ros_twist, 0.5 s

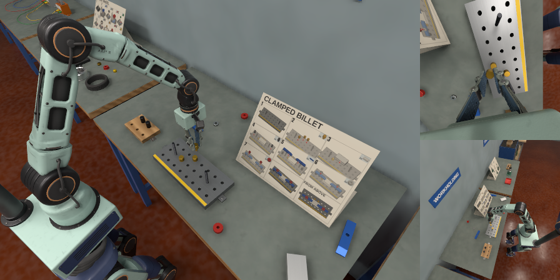R 469 -122 114, 0 1 -100, -97 23 0, 20. Base. Camera -47 -609 869, 54 43 -73, 56 -82 -7

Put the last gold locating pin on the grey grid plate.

twist: {linear: {x: -0.037, y: -0.059, z: -0.083}, angular: {x: 0.00, y: 0.00, z: 0.00}}
gripper: {position: 0.000}
cmd_vel: {linear: {x: 0.000, y: 0.000}, angular: {z: 0.000}}
